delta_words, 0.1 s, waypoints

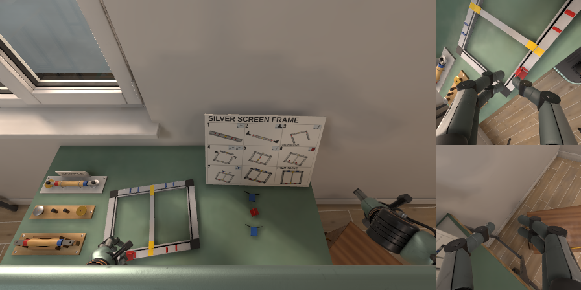R 484 648 214, 46 73 50, 63 13 -77, 39, tips 0 -32 146, 12 24 147, -12 24 147. L -298 699 83, -12 91 39, 61 38 -70, 12, tips 0 15 146, 12 -14 146, -12 -14 146. Base. Head 0 56. Camera 801, 0 83 56, 100 0 0

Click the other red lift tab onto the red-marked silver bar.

R right 0 close 20t500510498i500493498m500493498 L right 1t500500499i500500500m500500500 B499503501 E499500
